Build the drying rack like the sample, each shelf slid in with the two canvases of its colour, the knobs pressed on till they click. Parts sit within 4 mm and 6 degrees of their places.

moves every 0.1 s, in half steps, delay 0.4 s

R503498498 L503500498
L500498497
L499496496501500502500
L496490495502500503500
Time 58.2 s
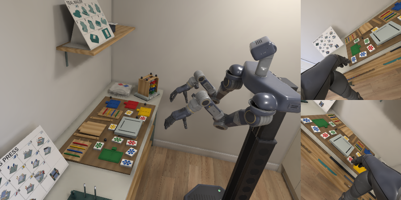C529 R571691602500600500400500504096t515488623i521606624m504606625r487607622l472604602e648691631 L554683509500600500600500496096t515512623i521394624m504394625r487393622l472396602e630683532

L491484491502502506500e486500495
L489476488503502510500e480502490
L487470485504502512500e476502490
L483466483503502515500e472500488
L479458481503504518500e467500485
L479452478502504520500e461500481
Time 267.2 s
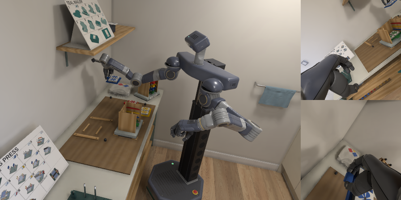C529 R423690681497600504515497599024t515527624i524566626m505566625r490543556l478542551e489678654 L551668465476597508592526471038t516480625i524427625m506427625r490460566l479461559e647662481

B491546441
B490552433
B490556428
B490558425
B490558425
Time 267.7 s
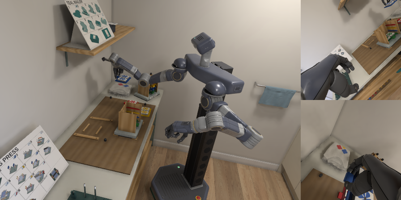C529 R451690694497600504531497595024t515527624i524566626m505566625r490543556l478542551e512678656 L542668460477597512586526456038t516480625i524427625m506427625r490460566l479461559e639662460

L502500499 B490556426
B490552430
B491548437
B492542446
B493534456
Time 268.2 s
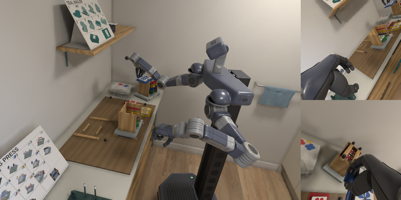C529 R496689704499600505554497584024t515527624i524566626m505566625r490543556l478542551e542678653 L526668455481597517572526436038t516480625i524427625m506427625r490460566l479461559e622662433

B494525467
B496515479
B498506491
hold
hold
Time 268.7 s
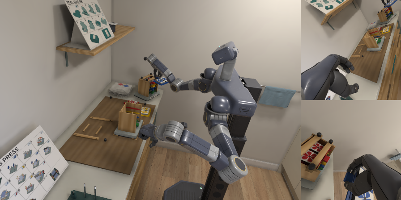C529 R535689703500600505570496571024t515527624i524566626m505566625r490543556l478542551e570678643 L511668453485597521557526422038t516480625i524427625m506427625r490460566l479461559e599662411

hold
hold
hold
R509494489500490500500e499518488
R516494481500478500500e503538480
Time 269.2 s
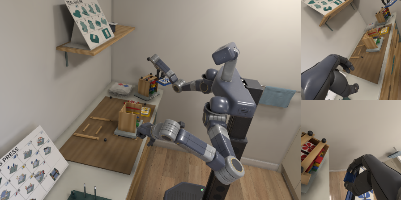C529 R539690703500600505572497569024t515527624i524566626m505566625r490543556l478542551e575678641 L509668454486597521555526421038t516480625i524427625m506427625r490460566l479461559e595662408

R523500474498466501500e520552480
R527504466497458500500
R531508460499454498500
R531508460500452500500
R528508460500450500500
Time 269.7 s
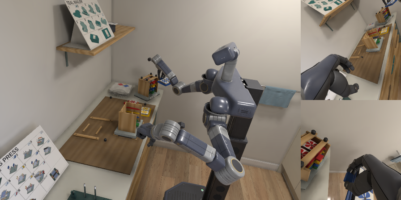C529 R541689700499600505564497577024t515527624i524566626m505566625r490543556l478542551e576682639 L510668454486597521555526421038t516480625i524427625m506427625r490460566l479461559e595662408

R526508461498450501500
R526510461498450501500
R526510461499452498500
R525508462499452498500
R522508462500450500500e540526481
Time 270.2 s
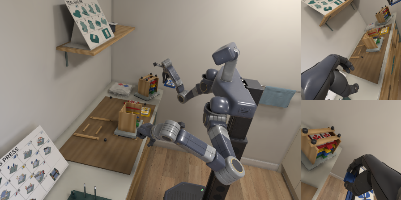C529 R549691689497600504524497597024t515527624i524566626m505566625r490543556l478542551e587697634 L510668454486597521555526421038t516480625i524427625m506427625r490460566l479461559e595662408

R522510462500450500500
R522510462500452500500
R520510463498452501500
R519508464498450501500
R519508464500450500500
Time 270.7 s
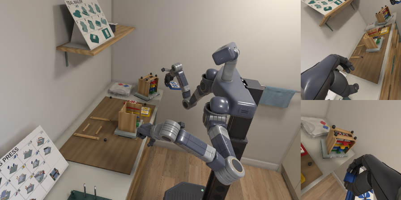C529 R555695678496600502473497596024t515527624i524566626m505566625r490543556l478542551e600708626 L510668454486597521555526421038t516480625i524427625m506427625r490460566l479461559e595662408

R517510463500452500500
R516510464500452500500
R516508464500450500500
R516510464500450500500
R513510463502452499500
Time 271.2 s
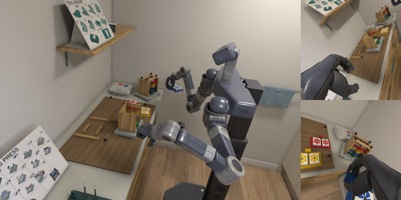C529 R559697669495600500436497577024t515527624i524566626m505566625r490543556l478542551e606712622 L510668454486597521555526421038t516480625i524427625m506427625r490460566l479461559e595662408

R511510465502452499500
R511508465501452502500e523502501
R511510465501450502500e532500504
R511510465500450500500e536498506
R509510464500452500500e539494509
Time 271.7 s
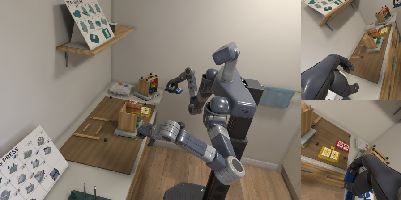C529 R563700658496600499408496540024t515527624i524566626m505566625r490543556l478542551e610714618 L510668454486597521555526421038t516480625i524427625m506427625r490460566l479461559e595662408

R507508465501452502500e541492512
R505508466501452502500e539490513
R505510466501452502500e535488514
R505510466501452502500e531488515
R504508465501450502500e527486517
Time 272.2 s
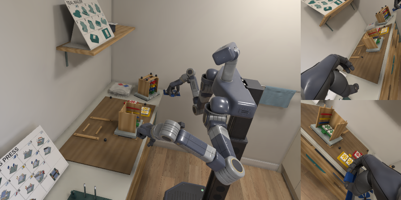C529 R565703647496600498401495489024t515527624i524566626m505566625r490543556l478542551e620714619 L510668454486597521555526421038t516480625i524427625m506427625r490460566l479461559e595662408

R503508466501450502500i497479492m500483492e524482520
R501510467501452502500e522482521
R501510467501452502500e516482523
R500508466503452500500e512480526
R500508466502452503500e509480526
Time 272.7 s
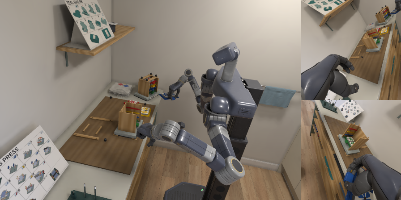C529 R566706638496600497417495445024t515527624i523566625m505566625r490543556l478542551e628710623 L510668454486597521555526421038t516480625i524427625m506427625r490460566l479461559e595662408

R498510467502452503500e503480525
R496510464501450502500e496480525
R493512456501452502500e496476528
R484518437502460503500e504474529
R474524417501470502500e502472530
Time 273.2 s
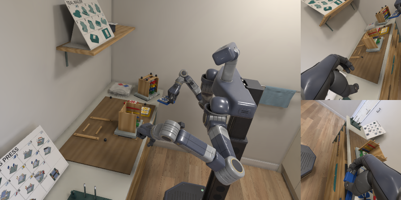C529 R565709630496600497446495416024t515527624i523566625m506566625r490543556l478542551e631706629 L510668454486597521555526421038t516480625i524427625m506427625r490460566l479461559e595662408

R466528409e488484521
R457530407500496500500e469506505
R446528408500500503500e452518495
R439528413e440518492
R434528417e431514493
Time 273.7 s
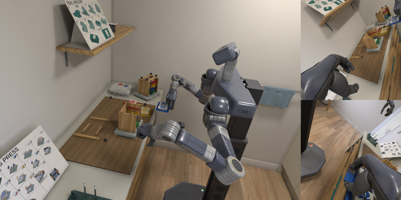C529 R559715610496600497480497402024t514527624i523566625m506566625r490543556l478542551e630698638 L510668454485597521555526421038t516480625i524427625m506427625r490460566l479461559e595662408

R429526423e423512489
R430524435e424512484
R435522448e432508485
R446520470
R461518491
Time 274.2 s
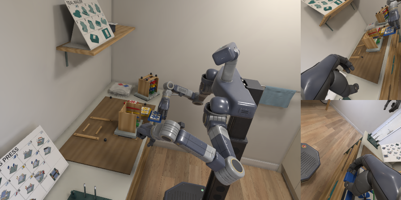C529 R544722589496600498481497402024t514527624i523566625m506566625r490543556l478542551e617701637 L509668454486597521555526421038t516480625i524427625m506427625r490460566l479461559e595662408

R481510501
R494502502
hold
hold
hold
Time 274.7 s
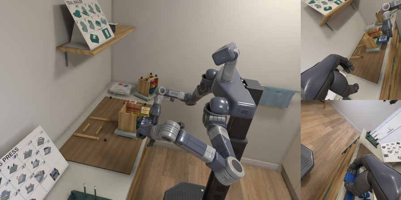C529 R530728579496600497480497402024t514527624i523566625m506566625r490543556l478542551e601702634 L509668454486597521555526421038t516480625i524427625m506427625r490460566l479461559e595662408

hold
R502498503
R504498505
hold
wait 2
R492498503
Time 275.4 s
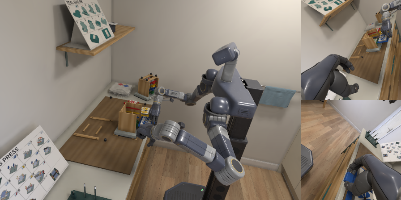C529 R529728579496600497480496402024t514527624i523566625m506566625r490543556l478542551e601702634 L510668454486597521555526421038t516480625i524427625m506427625r490460566l479461559e595662408

R482498506501500502500
R473500507
R473500507
R484498505
hold
hold
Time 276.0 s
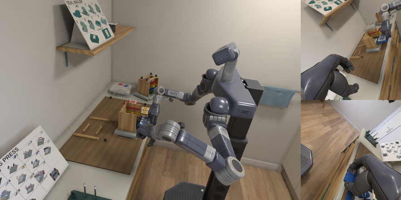C529 R526728580495600498480497402024t514527624i523566625m506566625r490543556l478542551e598701635 L510668454486597521555526421038t516480625i524427625m506427625r490460566l479461559e595662408

hold
hold
R486504505
R470508510
R458508511499500498500
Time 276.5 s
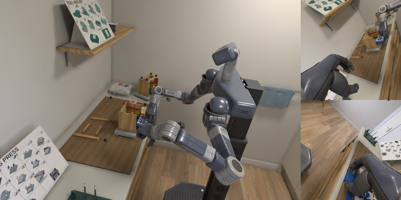C529 R523728581495600498480497402024t514527624i523566625m506566625r490543556l478542551e596700635 L510668454486597521555526421038t516480625i524427625m506427625r490460566l479461559e595662408

R453504510
R453502510499500498500t504537484i498480493
R455500510e458474501
R458498511
R461498511
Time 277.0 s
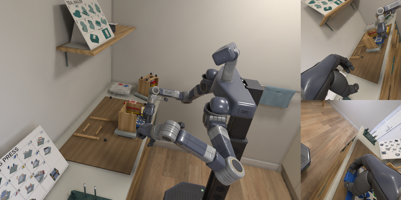C529 R517730582496600497480497402024t514527624i523566625m506566625r490543556l478542551e591699635 L510668454486597521555526421038t516480625i524427625m506427625r490460566l479461559e595662408

R477498506
hold
hold
hold
hold
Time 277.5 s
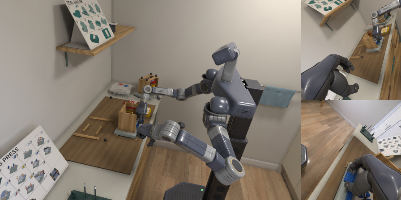C529 R505730585497600497480496402024t514527624i523566625m506566625r490543556l478542551e580693634 L510668454486597521555526421038t516480625i524427625m506427625r490460566l479461559e595662408

hold
Rt502520494i499490497m500491497
Rt501500500i500499500m500499500
Rt500499500i500501500m500501500
Rt500498500i500503500m500503500
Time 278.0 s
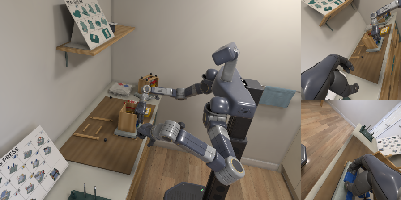C529 R504730585497600497480496402024t514527624i523566625m506566625r490543556l478542551e580692634 L510668454486597521555526421038t516480625i524427625m506427625r490460566l479461559e595662408

Rt500498500i500504500m500504500
Rt500495500i500506500m500506500r500499502l500499501
R501500502i500504500m500503500r500496504l501497503
Rt501498500r500499505l500499504
Rr500499503l500499503
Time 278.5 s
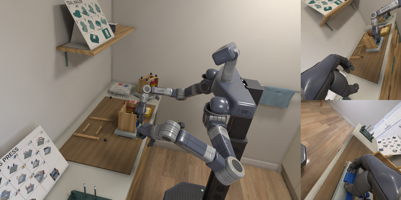C529 R504730585497600497480496402030t514524624i523568626m506569625r490543556l478542551e580692634 L510668454486597521555526421038t516480625i524427625m506427625r490460566l479461559e595662408

Ri501500500r500501505l500501504
Rm501500500l501499504
Rl501499504
Rr500500502
hold
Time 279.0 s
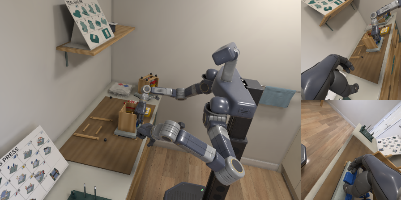C529 R504730585497600497480496402038t515520624i523573626m506573625r490541561l478540555e580692634 L510668454486597521555526421038t516480625i524427625m506427625r490460566l479461559e595662408

Rr500499501
R507498500r500499501
R518498497
R529500496
R536500496
R534502500502500506500
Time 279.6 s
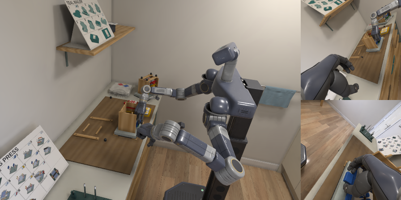C529 R504730585497600497480496402038t515520624i524573626m507573625r490541566l479539560e580692634 L510668454486597521555526421038t516480625i524427625m506427625r490460566l479461559e595662408

R526504508505500521500
R519506516509500533500e561526503
R516506518510500535500
R516506518510502535500
R516506518510502535500
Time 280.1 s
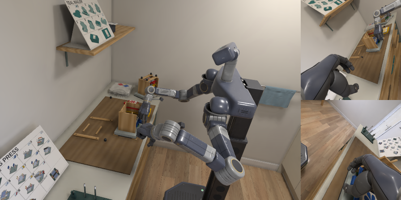C529 R511731585490599499480497402038t515520624i524573626m507573625r490540566l479539560e589698634 L510668454486597521555526421038t516480625i524427625m506427625r490460566l479461559e595662408

R502504516508500529500
R478502514
R465500510
R469500508
R479498505m499500500
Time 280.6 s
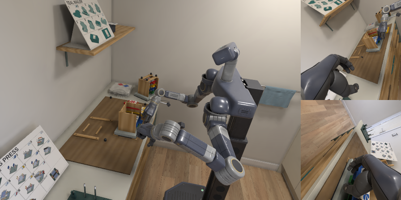C529 R513732590459591508480500402038t515520624i524573626m507573625r490540566l479539560e606706631 L510668454486597521555526421038t516480625i524427625m506427625r490460566l479461559e595662408

R490498503
R501498502
R513498498
R516498498
R510500500
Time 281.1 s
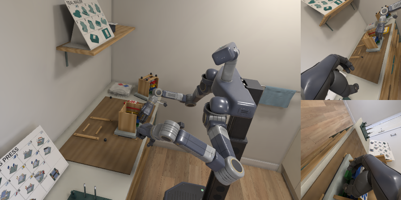C529 R506732592459591508480500402038t515520624i524573626m506573625r490540566l479539560e601704632 L509668454486597521555526421038t516480625i524427625m506427625r490460566l479461559e595662408

R504500499
hold
hold
R520484500500502500500
R534466500497506500500t500499500i500502500m500502500
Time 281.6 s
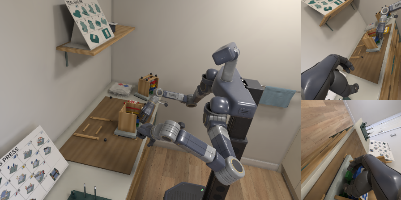C529 R508732591459591508480500402038t515520624i524573626m506573625r490540566l479539560e602704632 L510668454486597521555526421038t516480625i524427625m506427625r490460566l479461559e595662408

R527436510490520497500e515494511
R509410526485534496500i500501500e499482523
R494402536481542494500e490478524
R489404543478550494500e488478521
R489416543476554495500e490482517
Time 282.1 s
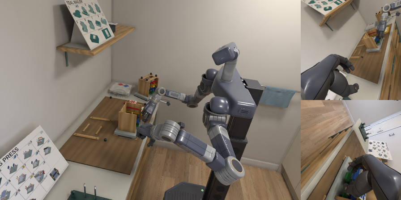C529 R512727591459591508476498403039t515520624i524574626m506574626r490540566l479539560e605705632 L509668454486597521555526421038t516480625i524427625m506427625r490460566l479461559e595662408

R489432543478554496500e492486513
R490450544479554495500
R489464545479556495500
R489482545480556497500
R489494545482556496500
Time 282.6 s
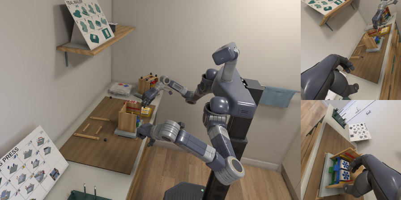C529 R510701603468595506433482428040t515520624i524574626m506574626r490540566l479539560e603699638 L509668454486597521555526421038t516480625i524427625m506427625r490460566l479461559e595662408

R490506544482556496500
R490516544485558496500
R489526545485558496500e498516484
R489534545486558495500e497516482
R490544544489558495500e492518476
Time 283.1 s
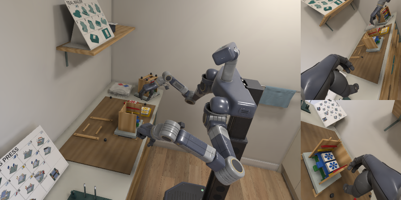C529 R506697615475597504406477476040t515519624i524574626m506574626r490540566l479539560e602701636 L510668454486597521555526421038t516480625i524427625m506427625r490460566l479461559e595662408

R490550544489558495500e491518474
R489554545489558495500
R489556545491558494500
R489558545494558495500
R489558545494558495500
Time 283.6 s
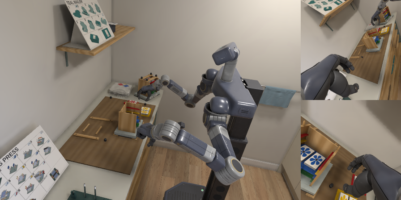C529 R503706626481598504405481526040t515519624i524574626m506574626r490540566l479539560e602705631 L510668454486597521555526421038t516480625i524427625m506427625r490460566l479461559e595662408

R489558545495558494500
R489556545495558494500e456486497
R487552544496558491500e448478500
R489548545496560491500e439474497
R487542544499560491500e435470495
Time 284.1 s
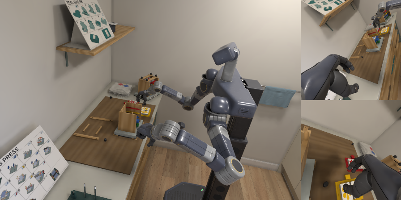C529 R500722638488599504433489573040t515519624i524574626m506574626r490540566l479539560e596708625 L510668454486597521555526421038t516480625i524427625m506427625r490460566l479461559e595662408

R489536543499558491500
R491528541499552491500
R491522536499546491500
R494522526500534493500
R499524516501522494500
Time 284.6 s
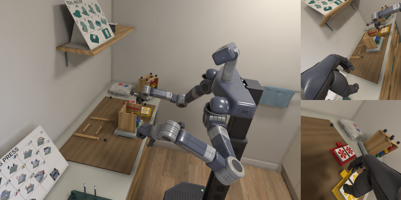C529 R496736650500600504481496598040t515519624i524574626m506574626r490540566l479539560e582702624 L510668454485597521555526421038t516480625i524427625m506427625r490460566l479461559e595662408

R503516508
R502504503
hold
hold
R504514502500502500500
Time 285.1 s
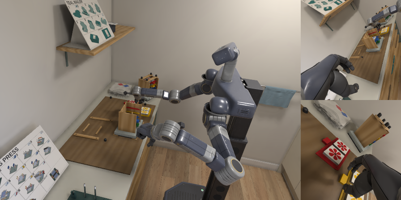C529 R494743657507600502514497599040t515519624i524574626m506574626r490540566l479539560e566692620 L509668454486597521555526421038t516480625i524427625m506427625r490460566l479461559e595662408

R507528503
R506532501
R503528500t500505500i500495500m500495500
R503520500i500494500
R503512500t500505500i500494500m500495500
Rt500504500i500494500m500494500
